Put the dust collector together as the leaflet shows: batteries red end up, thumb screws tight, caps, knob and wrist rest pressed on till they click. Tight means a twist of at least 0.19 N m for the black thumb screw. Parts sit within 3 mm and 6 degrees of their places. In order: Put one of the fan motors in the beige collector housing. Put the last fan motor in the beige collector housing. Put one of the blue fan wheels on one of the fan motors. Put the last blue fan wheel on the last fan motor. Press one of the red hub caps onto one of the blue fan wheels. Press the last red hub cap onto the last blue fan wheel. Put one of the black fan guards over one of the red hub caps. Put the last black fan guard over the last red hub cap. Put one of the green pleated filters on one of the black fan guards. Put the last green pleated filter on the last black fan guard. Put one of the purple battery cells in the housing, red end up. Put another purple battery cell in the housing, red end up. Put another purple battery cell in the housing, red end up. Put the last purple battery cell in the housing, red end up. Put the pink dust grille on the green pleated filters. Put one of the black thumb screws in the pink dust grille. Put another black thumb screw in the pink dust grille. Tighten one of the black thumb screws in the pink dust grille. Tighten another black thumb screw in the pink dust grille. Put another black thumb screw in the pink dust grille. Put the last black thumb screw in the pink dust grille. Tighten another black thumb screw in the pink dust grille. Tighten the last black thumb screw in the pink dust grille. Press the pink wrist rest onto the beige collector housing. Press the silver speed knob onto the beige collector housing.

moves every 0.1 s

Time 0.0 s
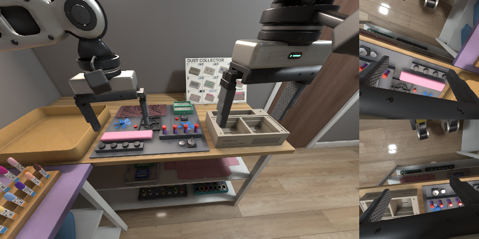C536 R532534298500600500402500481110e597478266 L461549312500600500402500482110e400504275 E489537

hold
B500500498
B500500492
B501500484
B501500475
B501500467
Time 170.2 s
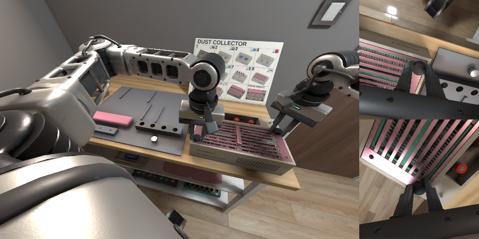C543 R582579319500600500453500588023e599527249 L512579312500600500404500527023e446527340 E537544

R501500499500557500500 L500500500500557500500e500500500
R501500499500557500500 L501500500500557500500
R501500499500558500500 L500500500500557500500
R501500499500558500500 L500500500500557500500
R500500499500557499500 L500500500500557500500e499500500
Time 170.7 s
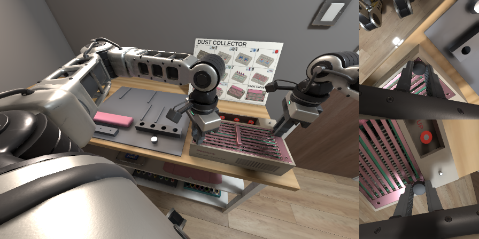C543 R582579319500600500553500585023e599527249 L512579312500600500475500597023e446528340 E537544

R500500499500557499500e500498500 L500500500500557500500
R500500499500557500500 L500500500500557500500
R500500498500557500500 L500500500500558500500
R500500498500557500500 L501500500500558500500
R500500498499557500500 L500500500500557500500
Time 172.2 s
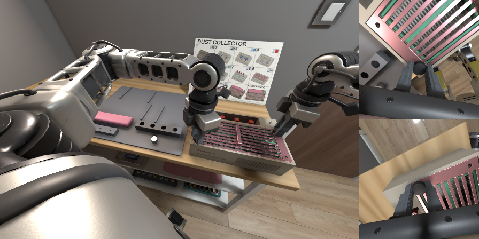C543 R582579319500600500448500415023e599525249 L512579312500600500526500403023e446530340 E537544

R499500499500553500500 L501500500500554500500
R499500500500534500500 L501500500500534500500
R499500500500513500500 L501500500500513500500
hold
hold
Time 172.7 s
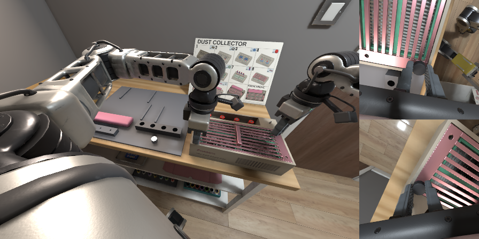C543 R582579319500600500413500452023e599524249 L512579312500600500474500403023e446530340 E537544

R500500500500477500510 L501500500500476500510
R500500500500453500508 L501500500500453500508
R500500499500443500500 L500500500500443500500e499498501
R500500499500443500500 L500500500500443500500
R500500500500443500500 L500500500500443500500
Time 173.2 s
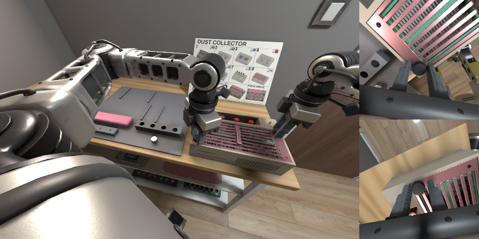C543 R582579319500600500469500405031e599525249 L512579312500600500547500411031e446529340 E537544

R500500501500443500500 L500500500500443500500
R500500501500443500500 L500500500500443500500e500497500
R500500500500443500500 L500500500500443500500
R500500500500443500500 L500500500500443500500
R500500500500443500500 L500500500500443500500
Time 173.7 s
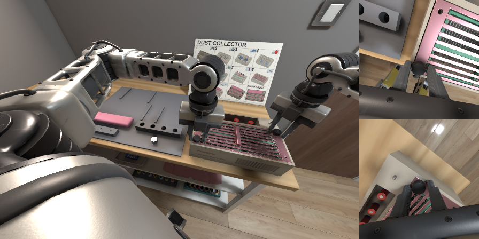C543 R582580319500600500566500425031e599526249 L512580312500600500600500496031e446530340 E537544

R500500500500443500500e500500499 L500500500500443500500e500497500
R500500499500443500500 L500500499500443500500
R501500500500443500500 L500500500500443500500
R501499500500443500500 L500500500500443500500
R500500500500443500500 L500500500500443500500e500497500
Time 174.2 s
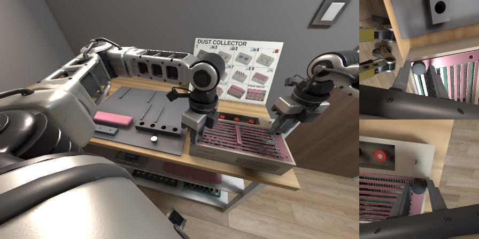C543 R582579319500600500598500520031e599525249 L512579312500600500554500584031e446528340 E537544

R500500500500443500500 L500500500500443500500
R500500500500443500500 L500500500500443500500
R500501500500443500500 L500500500499443500500
R500500500500443500500e500500500 L500500500499443500500e500497500
R500500500499443500500 L500500500500443500500
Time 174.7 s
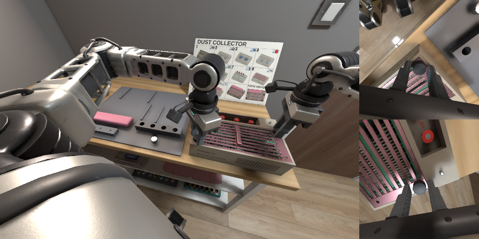C543 R582579319501600500532499595031e599526249 L512579312500600500454500589031e446527340 E537544

R500500500499443500500 L500500500500443500500
R500500500500443501500 L500500500500443500500
R500500500500443501500 L500500500500443500500e500498500
R500500500500443500500 L500500500500443500500
R499500500500443500500 L500500500500443500500
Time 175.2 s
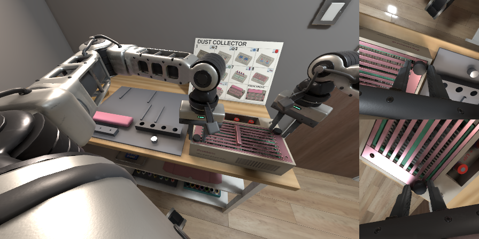C543 R582579319500600500434500575031e599526249 L512579312500600500400500505031e446527340 E537544

R500500500500443500500 L500500500500443500500e500497500
R500500500500443500500 L500500500500443500500
R500500500500447500500 L500500500500446500500
R500500500500466500500 L500500500500466500500
R500500500500487500500 L500500500500487500500
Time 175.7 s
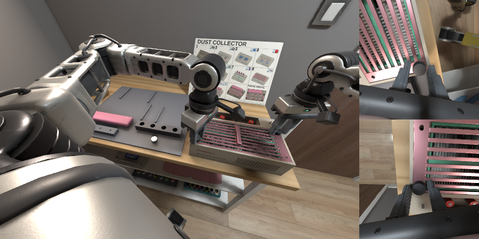C543 R582579319500600501400500494031e599527249 L512579312500600500435500424031e446526340 E537544

hold
hold
R500500500500523500486 L500500500500524500486
R500500500500546500500 L500500500500547500500e500500500
R500500500500557500500 L500500500500556500500
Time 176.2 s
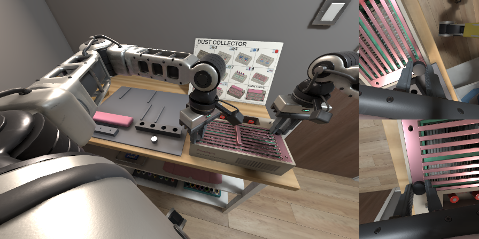C543 R582579319500600501403500524023e599527249 L512579312499600500415499447023e446526340 E537544

R500500500500557500500 L500500500500557499500
R500500500500557500500 L500500500500557499500
R501500500500557500492 L500500500500557500492e499498500
R501500500500557500500 L501500500500557500500
R501500500500558500500 L501500500500557500500
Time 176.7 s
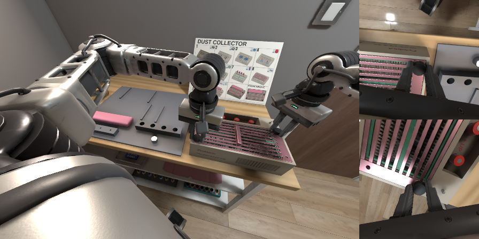C543 R582579319500600500472500596023e599526249 L512579312500600500411500547023e446526340 E537544

R501500499500558500500 L501500500500558500500
R501500499500557500500 L501500500500558500500
R501500499500557500500 L501500500500557500500e501500500
R501500499500557500500 L501500500500557500500
R501500499500557500500 L501500500500557500500
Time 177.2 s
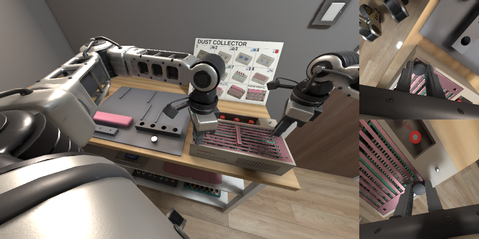C543 R582579319500600500569500572023e599526249 L512579312500600500496500600023e446528340 E537544

R501500498499557500500 L501500500500557500500
R500500498499557500500 L501500500500557500500e501501500
R500500498499557500500 L501500500500557500500
R500500498499557500500 L501500500500557500500
R500500498500557500500 L501500500500557500500e500499500
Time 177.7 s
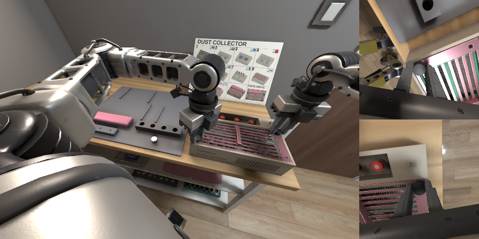C543 R582579320500600500597500477023e598526249 L512579312500600500584500554023e446529340 E537544

R500500498500558500500 L501500500500557500500
R499500498499558500500 L501500500500557500500
R499500498499557501500 L501500500500557500500
R499500498500556501500 L501500500500558500500
R499500498500557501500 L501500500500558500500e501499499
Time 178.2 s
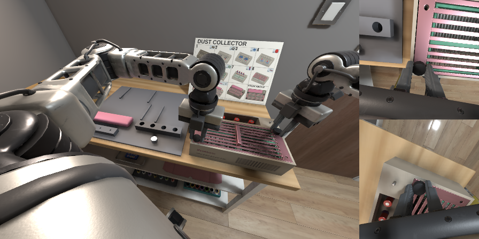C543 R583579319500600500528500404023e599526249 L512579312500600500589500454023e446529340 E537544

R499500499500557501500 L501500500500557500500
R499500499500557501500 L500500500500557500500
R499500499500557500500 L500500500500557500500
R499500499500557500500 L500500500500557500500
R499500500500553500500 L500500500500553500500e500498501
